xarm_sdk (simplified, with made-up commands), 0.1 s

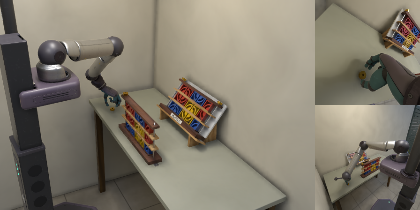R 484 304 41, 0 0 -100, 86 -50 0, 41, tips 15 19 124, 24 75 126, 6 75 125, -10 40 66, -22 39 60. Base. Camera -317 -1326 960, 51 73 -45, 83 -56 4
arm.set_servo_cartesian([484.1, 303.6, 41.4, -179.9, 0.3, 59.8])
arm.set_gripper_position(366)
arm.move_thumb(14.8, 18.6, 124.2)
arm.move_index(23.8, 74.8, 125.8)
arm.move_middle(6.4, 75.0, 125.4)
arm.move_ring(-9.8, 40.2, 66.0)
arm.move_little(-21.7, 38.7, 59.5)
base.move(0.0, 0.0, 0.0)

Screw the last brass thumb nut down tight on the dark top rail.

arm.set_servo_cartesian([484.3, 301.4, 41.4, -179.9, 0.3, 59.8])
arm.move_thumb(15.0, 18.9, 124.2)
arm.move_index(24.2, 75.6, 124.9)
arm.move_middle(6.8, 75.0, 124.9)
arm.move_ring(-9.8, 40.2, 66.1)
arm.move_little(-21.3, 38.8, 59.1)
base.move(-0.1, 0.0, 0.0)
